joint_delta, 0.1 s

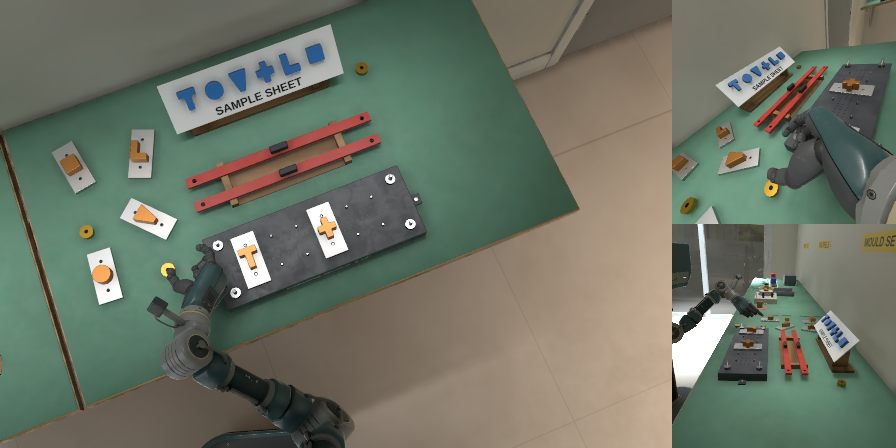R joints 20 5 -48 119 -30 -90 112, 526 65 100, 63 48 -61, 61 -79 0, 37, tips 15 10 124, 15 81 126, 6 43 71, -10 40 63, -22 40 56. Torso joints 662. Base. Camera 190 -206 1485, 27 -2 -96, -7 -100 0

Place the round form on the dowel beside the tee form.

R529487473461578582467501t500501500i500502500m500500503r500500502l501500503 B500500500
